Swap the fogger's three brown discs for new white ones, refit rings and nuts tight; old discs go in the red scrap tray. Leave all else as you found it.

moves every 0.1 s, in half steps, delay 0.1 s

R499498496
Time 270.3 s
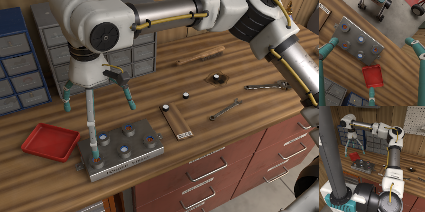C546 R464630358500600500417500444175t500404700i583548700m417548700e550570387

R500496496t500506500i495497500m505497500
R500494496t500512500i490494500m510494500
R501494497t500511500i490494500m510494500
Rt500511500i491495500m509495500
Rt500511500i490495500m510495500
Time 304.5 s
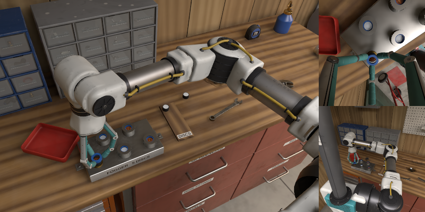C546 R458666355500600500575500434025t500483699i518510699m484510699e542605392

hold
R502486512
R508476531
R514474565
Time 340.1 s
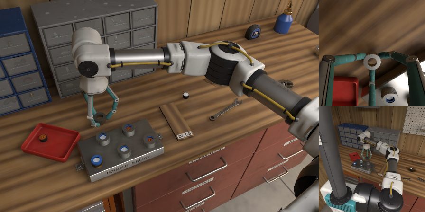C546 R452677401500600500575500434035t500477698i521512699m479512699e545610394

R503424464500456500500
R507416440500448500500
R508434409500440500500e497468497
R511458389500436500500e499480498
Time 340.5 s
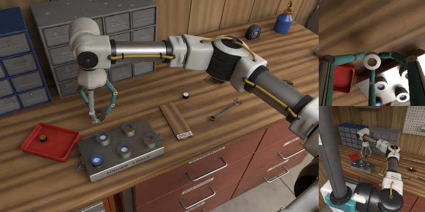C546 R453666396500600500588500452035t500477698i521512699m479512699e545605394

R512482371500434500500e494492496
R514492364500436500500
R514498364499440498500
R513504373499444498500
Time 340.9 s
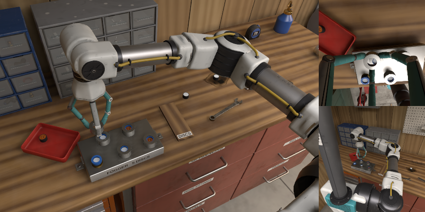C546 R455661376499600500599501489035t500477698i521512699m479512699e545602394

R511512399499456498500
R507520429500466500500
R505524462
R502524482
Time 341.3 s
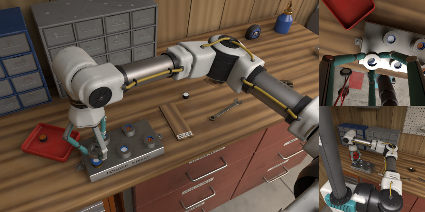C546 R457663357500600501598500518035t500477698i521512699m479512699e541604392

R500522494497498499500
R499520498
R499520498e500508500
R499520498
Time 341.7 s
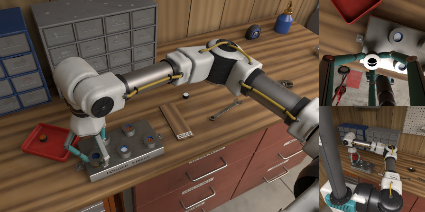C546 R457667355500600499598500522035t500477698i521512699m479512699e541607391

hold
hold
hold
R500500496502546499500
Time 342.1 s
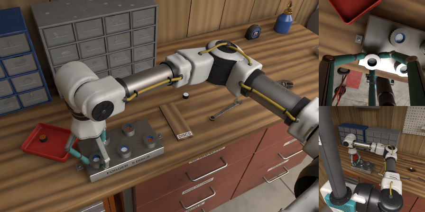C546 R457670355500600499598500522035t500477698i521512699m479513699e541608392

R501500497502594499500
R501500497500628500500e501496502
R501500497500636500500
R499500498500638500500t500515496i477489492
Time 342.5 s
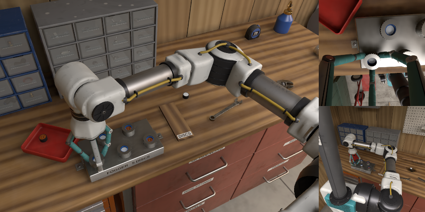C546 R458670355500600500598500479035t500477698i521512699m480513699e541607392

R499500496502640499500
R499500496502640499500e499496498
R500500496500640500500
R499500496500640500500
